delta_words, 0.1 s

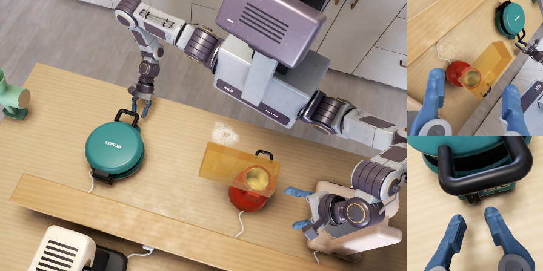R -175 1270 659, -24 65 -72, -95 0 31, 24. L 275 852 194, -55 81 21, -25 -40 88, 72. Base. Camera 1322, 6 91 41, 100 -6 0

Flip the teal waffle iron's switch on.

R right 8 up 27 away 26 tipaway 0 open 40 L right 0 B500500500
